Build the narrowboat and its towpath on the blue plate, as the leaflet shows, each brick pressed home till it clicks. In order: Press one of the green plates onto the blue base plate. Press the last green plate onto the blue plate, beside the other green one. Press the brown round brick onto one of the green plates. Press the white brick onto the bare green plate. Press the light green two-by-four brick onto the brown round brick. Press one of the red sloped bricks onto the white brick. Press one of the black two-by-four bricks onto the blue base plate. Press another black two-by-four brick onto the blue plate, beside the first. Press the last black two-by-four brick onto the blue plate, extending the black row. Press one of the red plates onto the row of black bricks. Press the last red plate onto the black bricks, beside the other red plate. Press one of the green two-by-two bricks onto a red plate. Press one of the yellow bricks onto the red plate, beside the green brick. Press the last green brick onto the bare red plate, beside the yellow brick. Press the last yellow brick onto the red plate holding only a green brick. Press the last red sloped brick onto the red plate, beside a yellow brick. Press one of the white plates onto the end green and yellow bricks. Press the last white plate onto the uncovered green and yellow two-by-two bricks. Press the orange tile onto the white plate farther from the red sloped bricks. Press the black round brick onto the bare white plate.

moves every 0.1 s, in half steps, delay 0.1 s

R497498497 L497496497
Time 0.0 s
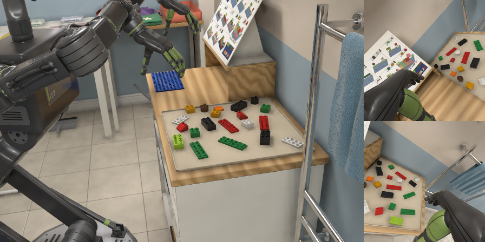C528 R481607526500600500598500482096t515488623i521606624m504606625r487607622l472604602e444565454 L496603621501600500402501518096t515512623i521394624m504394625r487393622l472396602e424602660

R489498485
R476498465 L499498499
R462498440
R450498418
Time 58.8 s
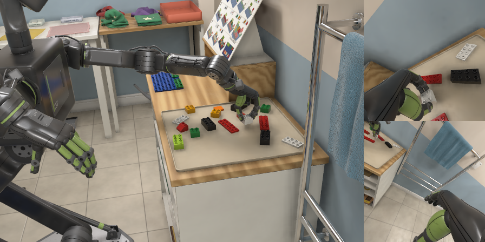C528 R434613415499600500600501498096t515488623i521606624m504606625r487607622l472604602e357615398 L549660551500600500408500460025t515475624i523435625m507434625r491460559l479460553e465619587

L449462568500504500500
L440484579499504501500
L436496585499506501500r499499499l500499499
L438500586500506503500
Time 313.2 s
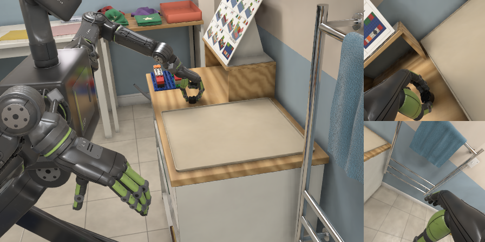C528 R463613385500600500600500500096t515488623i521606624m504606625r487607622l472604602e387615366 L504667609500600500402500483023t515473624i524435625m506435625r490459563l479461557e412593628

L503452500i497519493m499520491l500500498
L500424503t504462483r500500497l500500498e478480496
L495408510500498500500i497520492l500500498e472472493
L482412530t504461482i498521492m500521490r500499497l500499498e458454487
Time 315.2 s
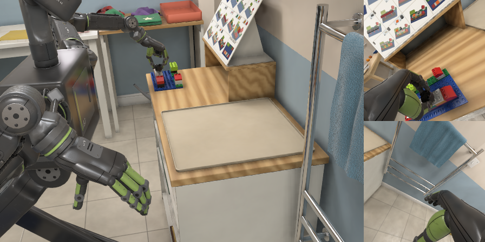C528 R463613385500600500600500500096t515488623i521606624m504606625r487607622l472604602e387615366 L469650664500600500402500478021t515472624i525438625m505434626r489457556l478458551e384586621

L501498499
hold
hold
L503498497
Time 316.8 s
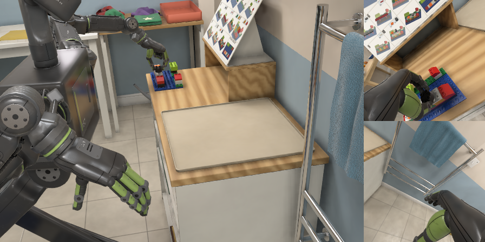C528 R463613385500600500600500500096t515488623i521606624m504606625r487607622l472604602e387615366 L469652664501600501401501487023t515473624i524436625m506434626r489457556l478458551e384589622

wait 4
L503500500
L503502503
L501504501
L497504500
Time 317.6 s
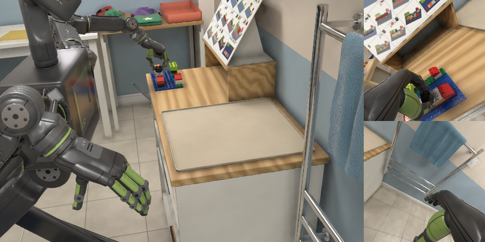C528 R463613385500600500600500500096t515488623i521606624m504606625r487607622l472604602e387615366 L469652665501600501401501487023t515473624i524436625m506434626r489457556l478458551e384589622

L497504497
L500504494
L503504494
L504506496
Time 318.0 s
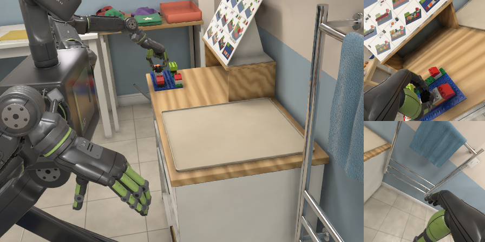C528 R463613385500600500600500500096t515488623i521606624m504606625r487607622l472604602e387615366 L469652664501600501401501486023t515473624i523436625m506434626r489457556l478458551e384589621

L504510499
L501516499
L501522499
L501526499
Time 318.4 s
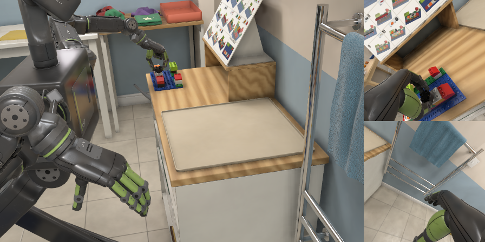C528 R463613384500600500600500500096t515488623i521606624m504606625r487607622l472604602e387615366 L469653664502600501401502486023t515473624i523436625m506434625r489457556l478458551e384590622

L501524499
L501520499t505460481m499521490
L501512499
L503504500
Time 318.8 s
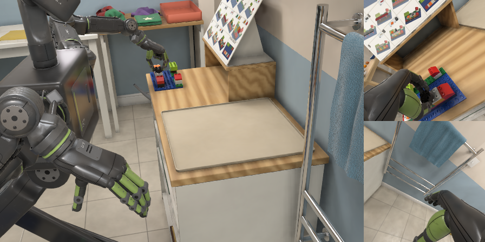C528 R463613384500600500600500500096t515488623i521606624m504606625r487607622l472604602e387615366 L469653664502600502401502486022t515473624i523436625m505435625r489457556l478458551e384590622

L503502500
hold
L501502499
hold
Lt504469488i498515495m500516493
Lt501489497i499505498m500506498
L501500499t500501500i500499500m500499500
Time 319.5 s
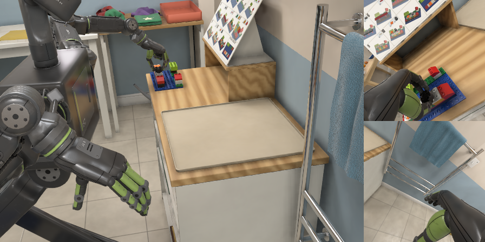C528 R463613385500600500600500500096t515488623i521606624m504606625r487607622l472604602e387615366 L469653664501600501401501487023t515473624i524436625m504434625r489457556l478458551e384590622

L501498499t500503500i500497500m500497500
L501494499t500504500i500495500m500495500
L501478499t501515500i500483500m501483500r500502504l501501504
L501458499i500485500m502486500r500501504l500501503
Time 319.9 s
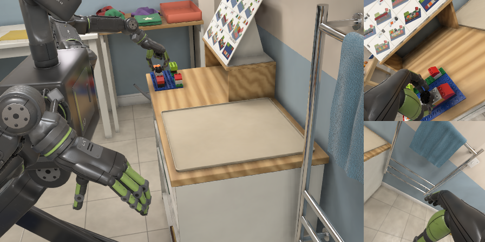C528 R463613385500600500600500500096t515488623i521606624m504606625r487607622l472604602e387615366 L469652664501600501401501487032t514478624i524431625m504429626r489457556l478458551e384589621

L501440499t500509500i500491500m502492499r500502507l501502506
L499428499t500502500l500500503
L489424497t500499500r500501505l500500503
L476428495r500500502l500500502
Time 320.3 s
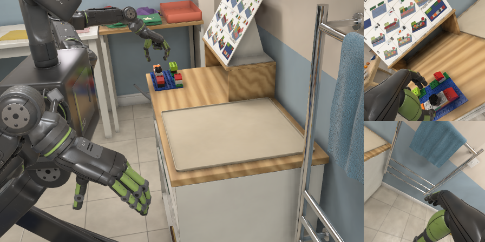C528 R463613385500600500600500500096t515488623i521606624m504606625r487607622l472604602e387615366 L468639664501600501401501486056t515489624i524418625m506418625r490460564l478460557e383587620

L457444491r500500502
L441460489l501500501
L433476488l501500501
L434488487
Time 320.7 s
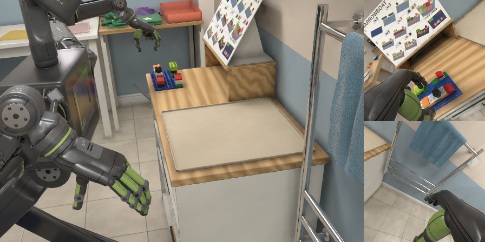C528 R463613385500600500600500500096t515488623i521606624m504606625r487607622l472604602e387615366 L458628663501600501401501486055t515488624i524418625m506418625r490460566l478460559e376584616

L447492489l500501501
L464494493e474496480
L483498496e488496490
Ll501500500e496498496
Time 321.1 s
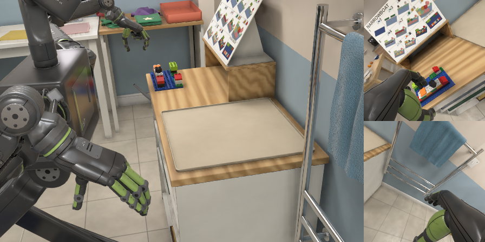C528 R463613385500600500600500500096t515488623i521606624m504606625r487607622l472604602e387615366 L447627661501600501401501486055t515488624i524418625m506418625r490460566l478461560e367583610

hold
L501498499499500499500
hold
L500498500500500500500
